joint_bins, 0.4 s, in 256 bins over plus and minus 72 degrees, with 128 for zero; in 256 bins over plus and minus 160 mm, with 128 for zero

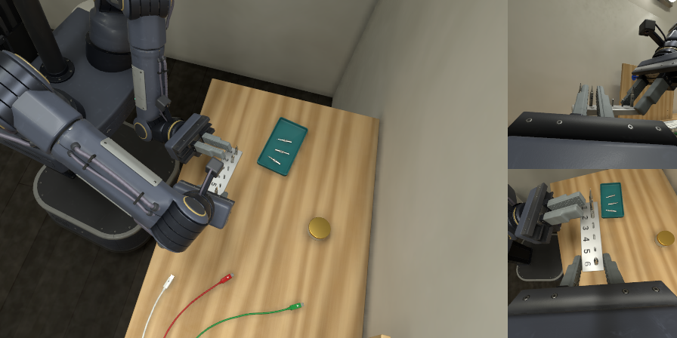R joints 0 36 -14 70 26 82 70, 544 -191 197, -4 63 -78, 100 6 0, 35. L joints -47 67 -7 109 29 -102 162, 518 -99 215, 90 -14 41, -15 -99 -1, 13. Torso joints 461. Camera 685 -513 988, -10 46 -88, 90 42 12

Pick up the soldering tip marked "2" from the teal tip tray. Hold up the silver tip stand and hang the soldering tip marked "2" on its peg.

128 128 128 134 128 122 125 59 120 121 133 144 137 118 128 30 128
